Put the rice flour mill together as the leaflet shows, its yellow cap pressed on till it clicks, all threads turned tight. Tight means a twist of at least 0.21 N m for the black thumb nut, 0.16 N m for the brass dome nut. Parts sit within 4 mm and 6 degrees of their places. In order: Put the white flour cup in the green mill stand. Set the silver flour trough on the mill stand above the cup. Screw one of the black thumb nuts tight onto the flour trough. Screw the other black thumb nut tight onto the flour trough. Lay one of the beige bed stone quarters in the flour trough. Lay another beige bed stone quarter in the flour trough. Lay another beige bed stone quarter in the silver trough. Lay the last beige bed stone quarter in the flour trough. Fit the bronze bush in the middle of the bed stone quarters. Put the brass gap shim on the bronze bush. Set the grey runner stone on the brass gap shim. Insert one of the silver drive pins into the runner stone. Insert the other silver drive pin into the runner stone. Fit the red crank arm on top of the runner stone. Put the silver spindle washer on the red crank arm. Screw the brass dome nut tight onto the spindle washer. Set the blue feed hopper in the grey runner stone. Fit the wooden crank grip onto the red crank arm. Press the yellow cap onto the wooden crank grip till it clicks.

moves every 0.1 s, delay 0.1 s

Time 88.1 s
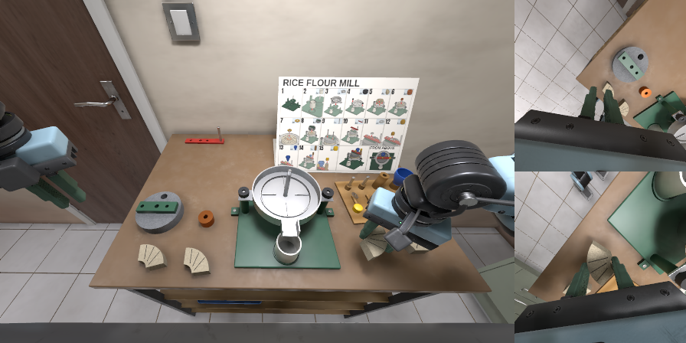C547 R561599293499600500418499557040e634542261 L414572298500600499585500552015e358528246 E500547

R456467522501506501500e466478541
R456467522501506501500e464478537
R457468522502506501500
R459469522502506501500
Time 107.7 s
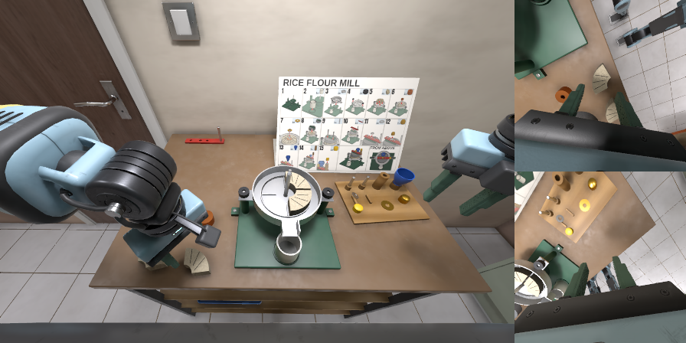C547 R584572298502600500586499448044e640532246 L463597285500600499439499421056e387529285 E500547

L498528500e501513503
L499530501e502516504
L500529500
L500525499
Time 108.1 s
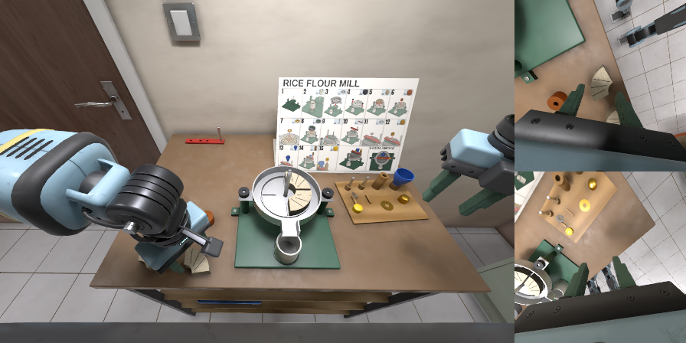C547 R584573298502600500586499448044e640532246 L463608286500600500439500421056e388535287 E500547

L501516500500500500500
L500510500
hold
hold
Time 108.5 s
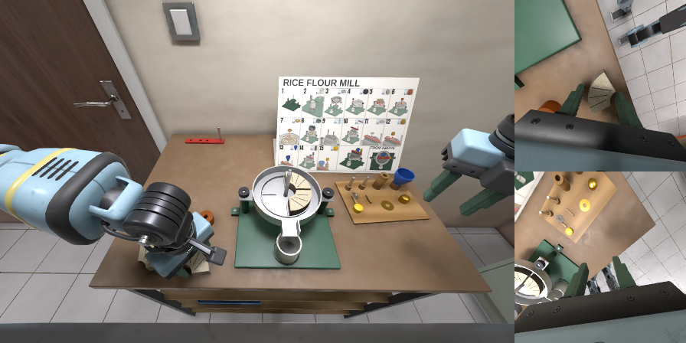C547 R584572298502600500586499448044e640532246 L463616285500600499439499421056e389540288 E500547

hold
L500500500500500500480
hold
hold
hold
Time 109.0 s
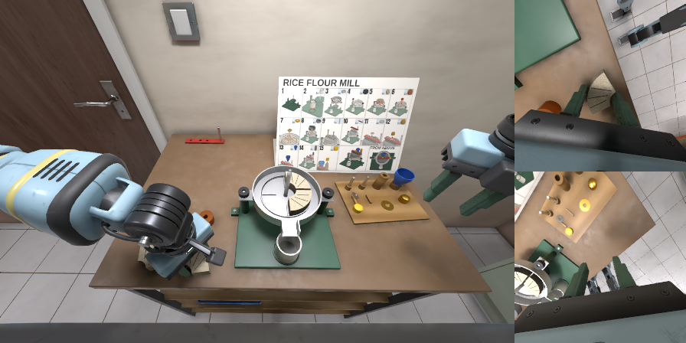C547 R584572298502600500586499448044e640532246 L463616285500600499439500420041e389540288 E500547

hold
L500500500500500500494
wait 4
L500489500
L501477501
L503466503
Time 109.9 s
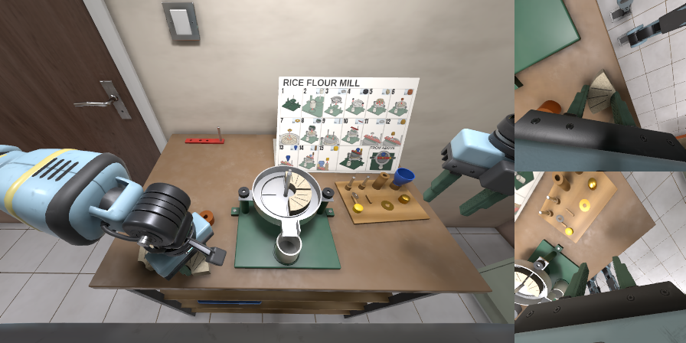C547 R584572298502600500586499448044e640532246 L463615285500600499439500420040e388539288 E500547

L506459505e503473498
L511459510500498500500e510473501
L516464515500494500500e514477505
L518473518499483500500
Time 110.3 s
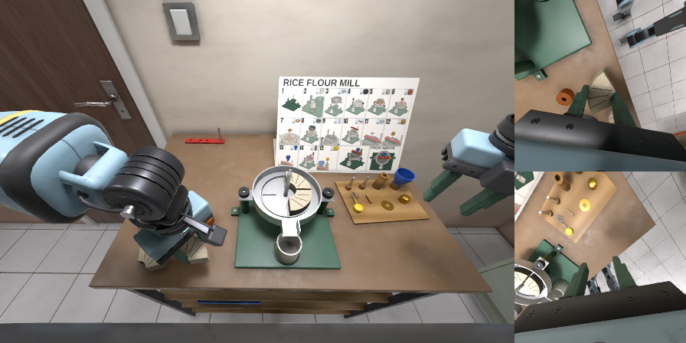C547 R584572298502600500586499448044e640532246 L466598288500600500440500420040e390529287 E500547

L521479521499472500500
L527482525499467500500
L532483530499467500500
L536483534499467500500e536487512
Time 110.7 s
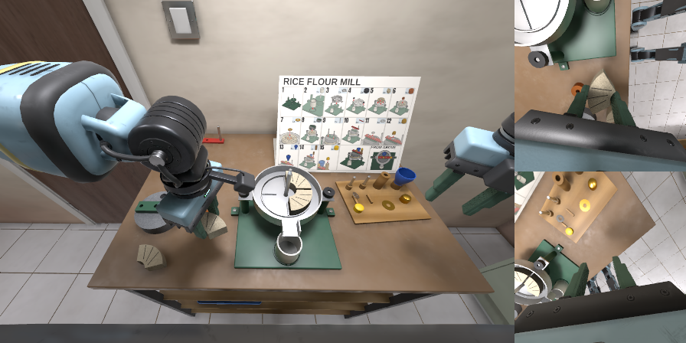C547 R584571297502600500586499448044e640532246 L475587297500600498473498404040e399522291 E500547

L537483535499466499500e538486510
L537483535499466499500
L536484535499467500500
L536484536499467500500
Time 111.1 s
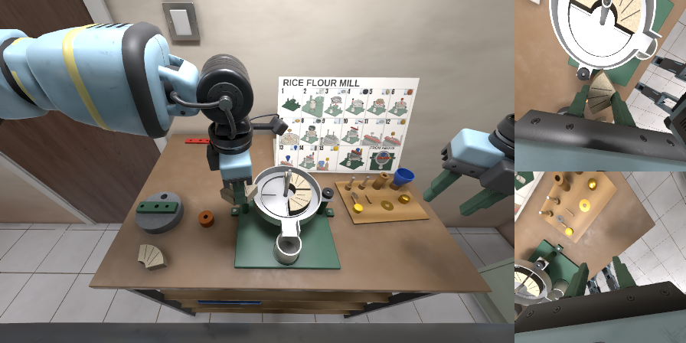C547 R584572298502600500586499448044e640532246 L491581312502600496524496403040e415518296 E500547

L535484534499468500500
L528489527500474499500
L519496519501482500500
L510502510500490500500
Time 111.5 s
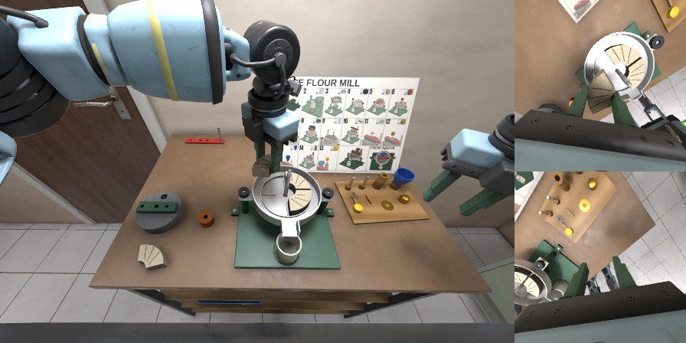C547 R584572298502600500586499448044e640532246 L505575326503600495564494424040e433517298 E500547

L504505504
L500504501
hold
hold
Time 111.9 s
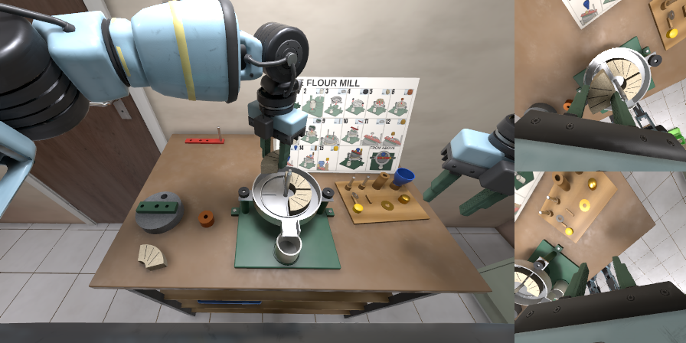C547 R584572298502600500586499448044e640532246 L508576329504600496571494430040e437518298 E500547

hold
hold
L501508499
L501517498501501500500
L502523497
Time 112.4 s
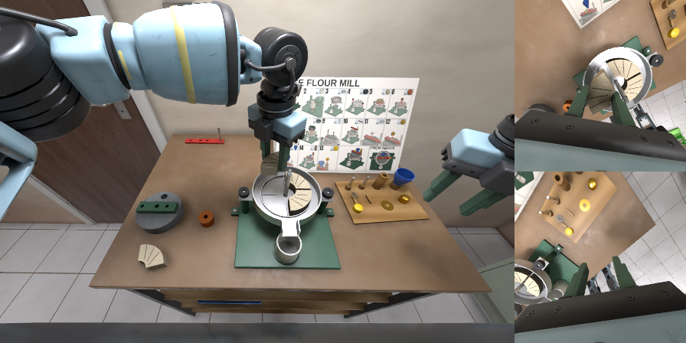C547 R584572298502600500586499448044e640532246 L508578329504600496571494429040e437518299 E500547

L502524497
L502523497
L501518498500501499500
L501512499
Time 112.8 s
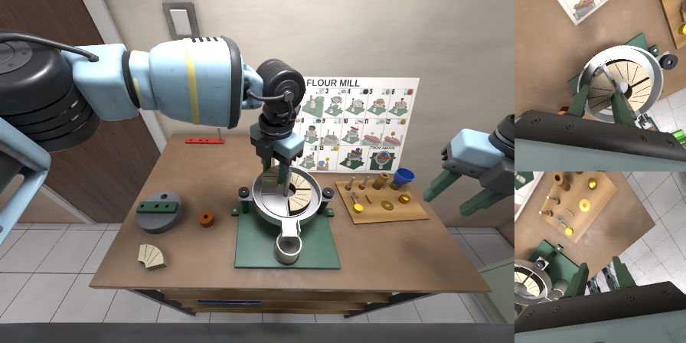C547 R584572298502600500586499448044e640532246 L509589328504600496570495429040e436523300 E500547

L501507499500500500500
hold
hold
hold
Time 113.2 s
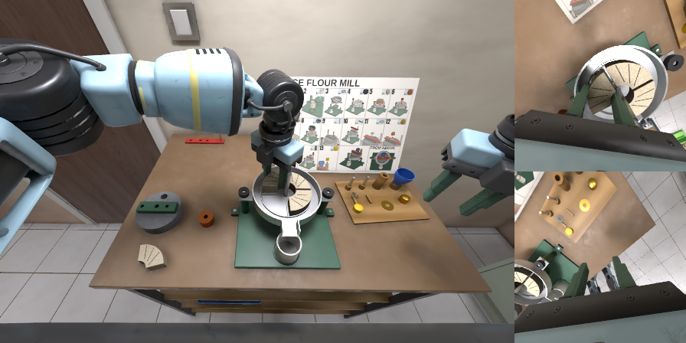C547 R584572298502600500586499448044e640532246 L509591327504600496570495428040e437525300 E500547

L500502501
L500504501
L500506500
L500505500
hold
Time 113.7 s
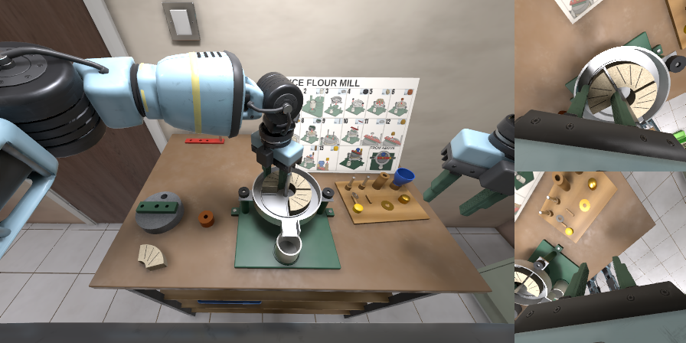C547 R584572298502600500586499448044e640532246 L509593327504600496570495428040e437526301 E500547

hold
hold
L500500500500500500510
L500500500500500500504
hold
